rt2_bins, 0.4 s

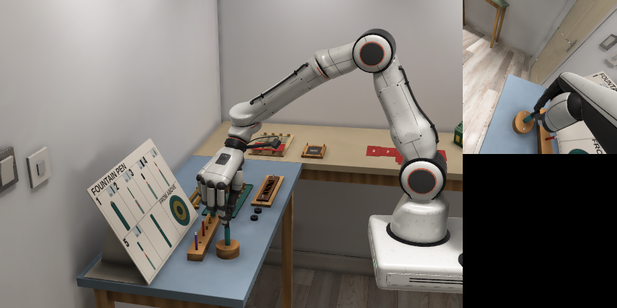R 594 38 118, 1 7 -100, 46 89 6, 0, tips 16 51 177, 26 77 179, 9 63 99, -14 59 88, -31 58 80. Base. Camera 358 1523 863, 13 -93 -35, -99 -13 -3

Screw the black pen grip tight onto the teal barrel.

0 128 128 128 128 128 128 251 126 115 131 125 139 131 128 128 128 128 128 128 128 128 128 128 128 128
